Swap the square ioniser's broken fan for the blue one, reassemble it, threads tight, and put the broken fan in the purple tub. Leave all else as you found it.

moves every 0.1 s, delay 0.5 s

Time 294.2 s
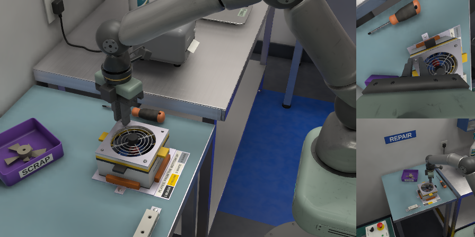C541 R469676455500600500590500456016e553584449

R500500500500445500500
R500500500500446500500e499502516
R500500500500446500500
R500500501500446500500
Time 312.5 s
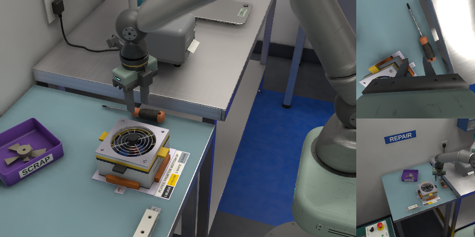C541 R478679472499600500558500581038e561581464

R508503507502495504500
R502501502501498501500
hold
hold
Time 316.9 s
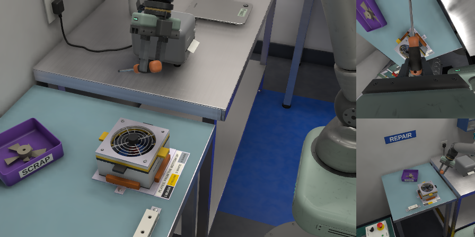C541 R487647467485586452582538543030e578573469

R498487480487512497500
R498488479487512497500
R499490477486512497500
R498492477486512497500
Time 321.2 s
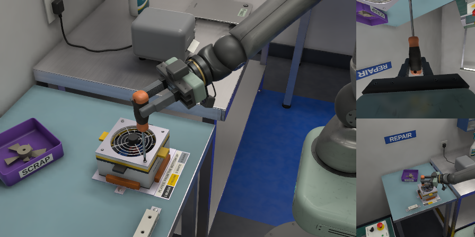C541 R483637419415523452549501413030e601565449

hold
hold
R500501500500497500500
R500500499500493500500
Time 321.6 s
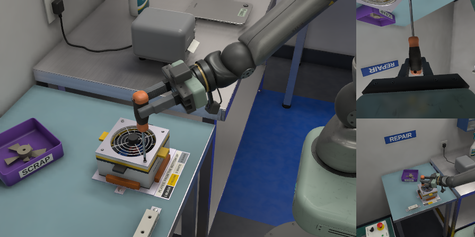C541 R482637419410523462539501408030e603565448

R500497500
R500493500500498500500
R500484501500498500500
R497478506500497500500
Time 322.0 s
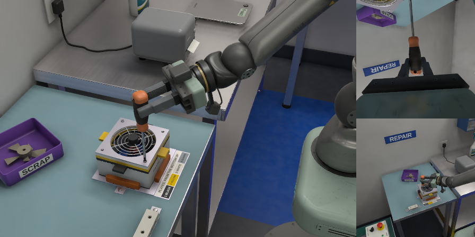C541 R482637419410523463539500408030e604565447

R492481519500495500500
R486489532500494500500
R482495538500494500500
R482498539500495500500
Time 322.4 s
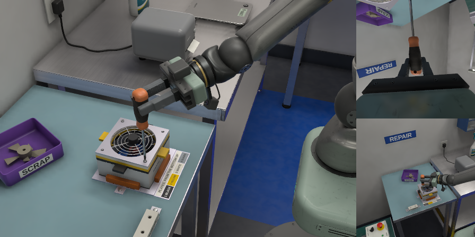C541 R482634419413523456545500411030e605565447

R482500541500495500500
R483501540499495500500
R484504534500495500500
R487508527500496501500e479508524
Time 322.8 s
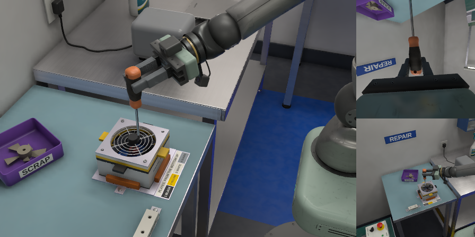C541 R478628429416523450551500414030e604565449

R492514517500497501500
R497516509500497500500
R499511502
R500504501
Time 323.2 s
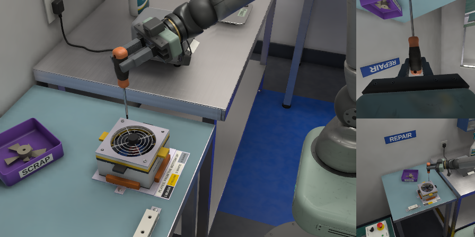C541 R470628446421523444558500418030e593567458

R500500500500500500500
hold
R500500500
R500503500
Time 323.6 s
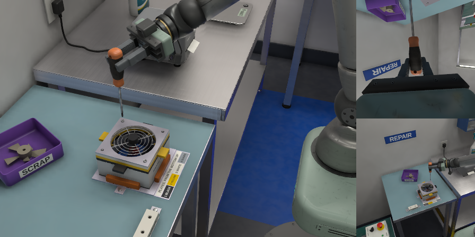C541 R467634453424523440562500422030e584570467

R499506500
R499506500
R500505500
R501504500
R500504500
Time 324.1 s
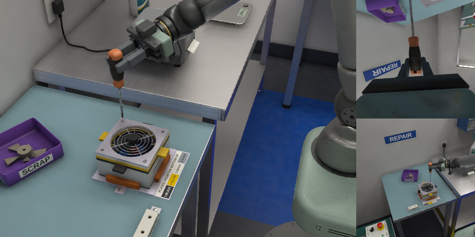C541 R467635453424523440562500422030e584571467

hold
hold
R499503500500505500500
R499503501500510500500
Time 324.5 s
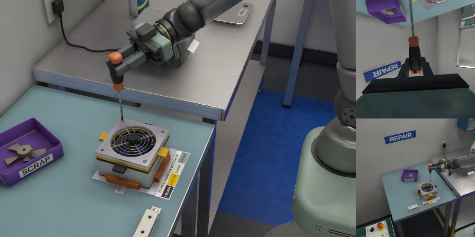C541 R467637453424523440562500422030e583571468

R499503500500512500500
R499502501500512499500
R500502500500512499500
R500502501500513499500
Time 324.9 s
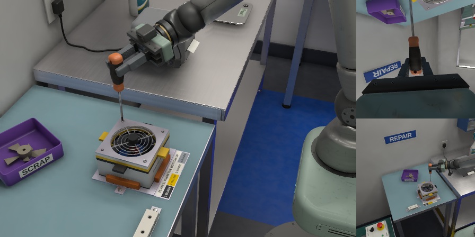C541 R467637453423523440561500421030e583571467

R499502501500515499500
R499502502500518499500
R499501502500519500500
R499502503499518500500
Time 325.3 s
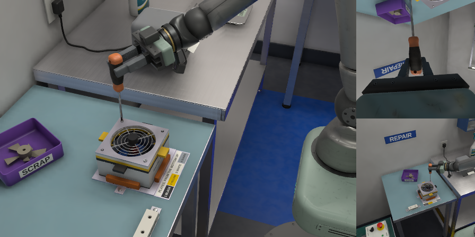C541 R467637453415522453548500412030e586569463

R500502502499512499500
hold
hold
hold
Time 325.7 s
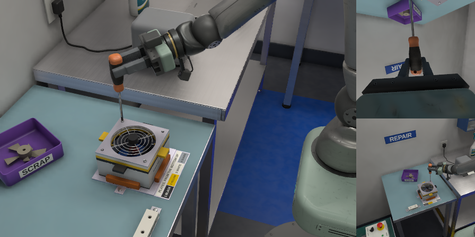C541 R467637454406522475525501403030e592567457

R500501500499497500500
R500500500499494500500
R500497499500495499500
R500493499
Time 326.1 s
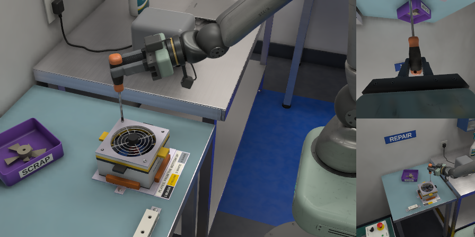C541 R467637454403523488513501401030e593567455

R501483500
R501476502
R503480504504497500500
R505488507507493500500
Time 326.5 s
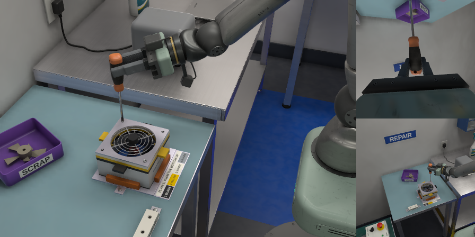C541 R466637455404523482518500402030e593567456

R507495510510489499500
R508499511512487499500
R509502512513486499500
R511503512513486499500
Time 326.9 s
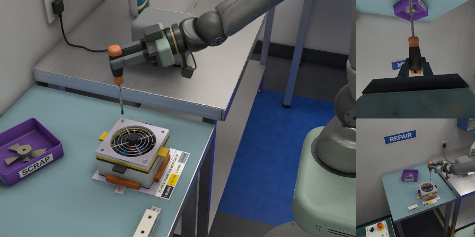C541 R467629455405523481519501402030e598566453

R511503513513486499500
R510504512514486499500
R509505512514487499500
R509505511513487499500
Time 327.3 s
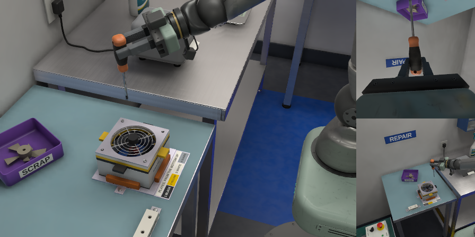C541 R470628459409529470536516408030e599566455

R508507510513487499500
R507509509513486499500
R507510508513486499500
R507511508513487499500
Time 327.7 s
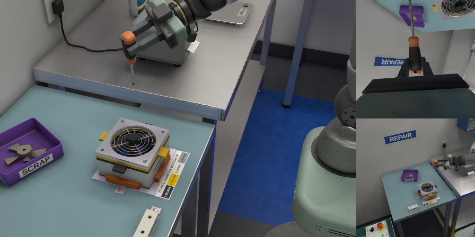C541 R475629465417537458554533423030e597566457

R506513506513487499500
R505514505513487499500
R504516504513487498500
R504517503513487498500
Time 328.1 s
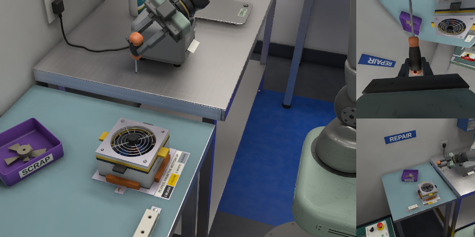C541 R478632469427548451569546444030e594567461

R503518503513486499500
R503518502513486499500
R503519502513487499500
R503519502513487499500
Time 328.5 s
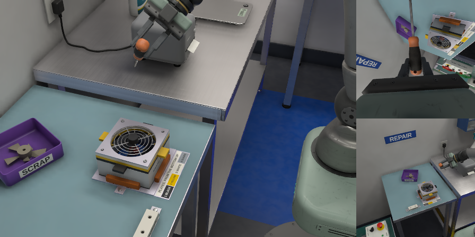C541 R481638471437558448577553465030e591568463

R503519503514487499500
R503519502514487499500
R503518503513487499500
R503518504513486498500
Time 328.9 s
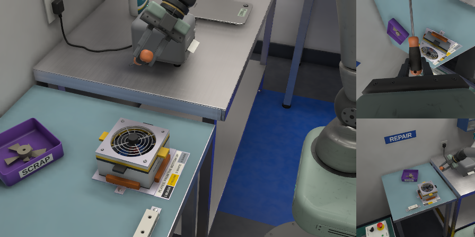C541 R482645473449569449583555493030e587569466

R502519503513486498500
R502519503513487499500
R503518504513487499500
R503518504513487499500
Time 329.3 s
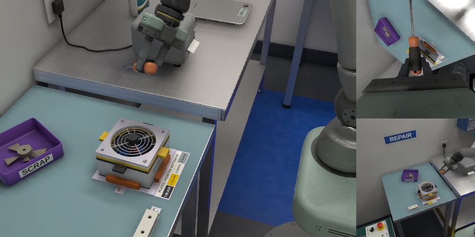C541 R484654474460580455582553521030e583571467

R502518504513487499500
R502517504514487499500
R502518504514487499500
R502518504513487499500
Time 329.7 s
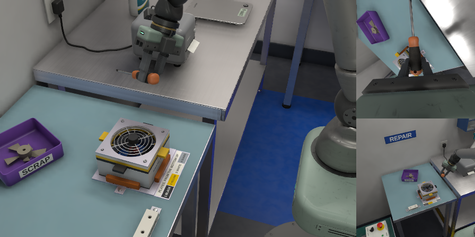C541 R485662475471589465576544548030e579572468

R502518505513486499500
R502517504513486499500
R501517504513487499500
R501517504513488499500
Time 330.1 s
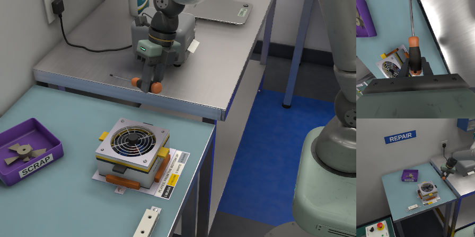C541 R486670477478595478564531570030e576573466

R501520503509491499500
R501523502506494500500
R500525501
R500524500
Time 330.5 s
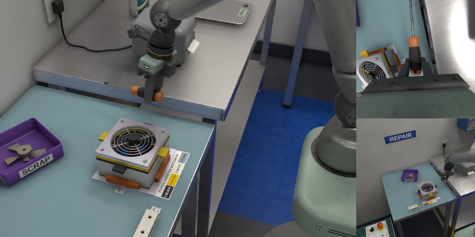C541 R487679479483598496546512588030e572575464

R500519501
R500513500500500500510
R500506500500500500508
R500502500
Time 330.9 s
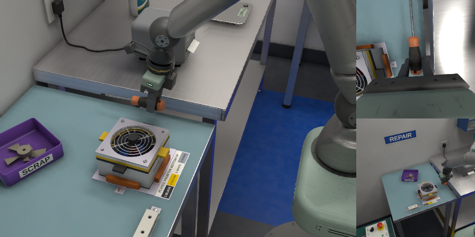C541 R487689480484598506535500594030e567577463

hold
hold
hold
R500489500
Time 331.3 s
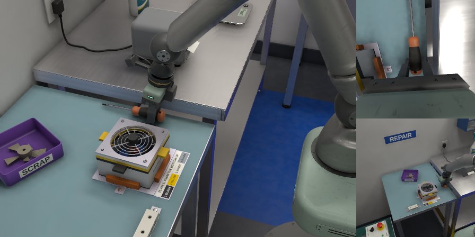C541 R487696480484598506535500594039e564579464

R500478500
R501468500
R500463500
R500461500
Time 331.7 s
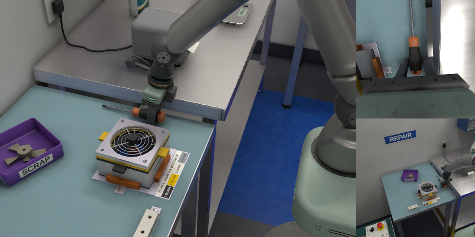C541 R487696481484598506535500594038e563579464

R500463500
R500469500
R500477500
R500488500
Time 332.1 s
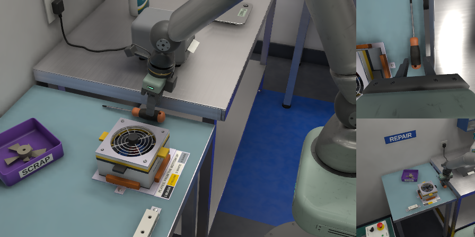C541 R487683480484598506535500594038e570575462

hold
hold
hold
hold
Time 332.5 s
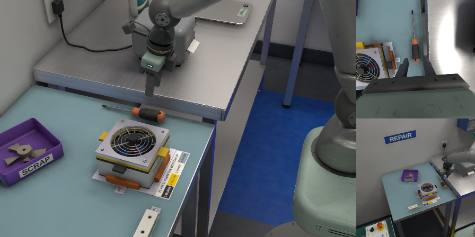C541 R487670480484598506535500594038e576572460

hold
hold
hold
hold
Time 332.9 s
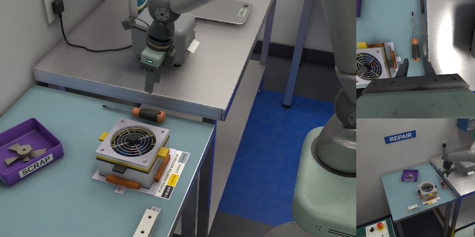C541 R487669481484598506535500594038e577572460

hold
hold
hold
hold
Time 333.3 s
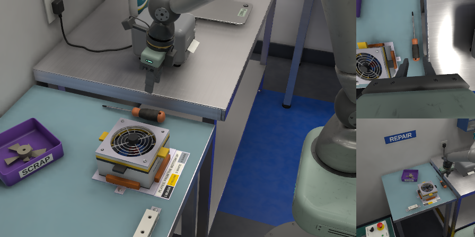C541 R487669481484598506535500594038e577572460

hold
hold
hold
hold
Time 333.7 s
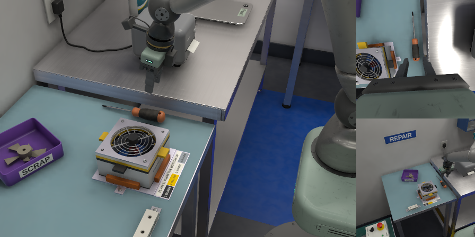C541 R487669481484598506535500594038e577572460

done
